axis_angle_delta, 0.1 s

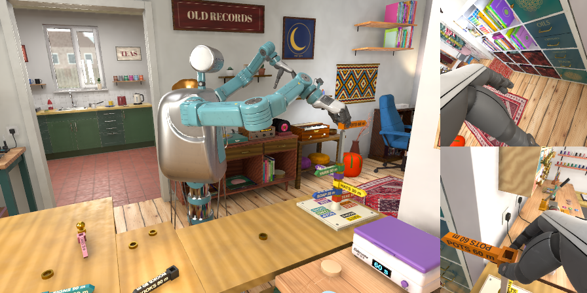R 625 -236 369, 49 28 -82, 51 -86 1, 11, tips 14 28 124, 15 64 125, 7 45 62. L 468 229 495, 0 0 -100, -100 0 0, 96, tips 15 12 123, 21 -106 124, 4 -106 125. Base. Camera 278 -1252 559, -12 96 -26, 99 11 -3

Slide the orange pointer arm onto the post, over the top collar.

right position: 0.0 0.0 -1.7; rotation: -0.85 0.45 0.28 0.2; gripper: 0.0; thumb: 0.2 1.9 -0.5; index: 0.3 -1.9 -0.7; middle: 0.0 0.0 0.0
left position: 0.0 0.0 0.0
base: 0.0 0.0 0.0
